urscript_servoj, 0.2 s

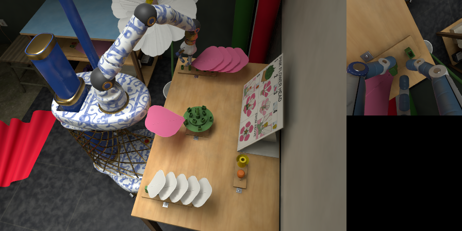R joints -43 47 7 88 5 54 -73, 353 392 843, -22 -1 -98, -47 88 10, 25, tips 0 -24 146, 10 6 147, -22 13 147. Torso joints 524. Base. Camera 635 -702 1933, -21 53 -82, 97 21 -11
servoj([-0.7584, 0.8134, 0.1294, 1.5388, 0.0805, 0.9446, -1.2724])
rq_move(210)
set_thumb([0.000, -0.024, 0.146])
set_index([0.010, 0.006, 0.147])
set_middle([-0.022, 0.013, 0.147])
set_torso([0.524])
set_base([0.000, 0.000, 0.0000])

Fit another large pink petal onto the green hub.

servoj([-0.7496, 0.8569, 0.1321, 1.5095, 0.0774, 0.9297, -1.2852])
rq_move(209)
set_base([0.000, 0.000, 0.0001])
